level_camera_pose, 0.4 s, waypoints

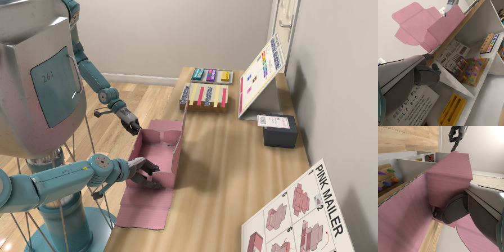R -91 668 684, 77 64 -5, 8 -2 100, 11, tips 15 32 123, 21 70 129, 4 45 125. L -220 751 1027, 30 92 -25, -71 39 59, 0, tips 26 -84 87, 27 -143 97, 5 -40 64. Base. Camera 1489, 0 56 83, 100 -1 0
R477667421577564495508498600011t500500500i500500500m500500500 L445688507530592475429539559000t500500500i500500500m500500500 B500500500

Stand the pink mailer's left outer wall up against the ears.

R476671420576564494508500600000t502507498i505506500m501495498 L450675508517597482436524573000i497497497
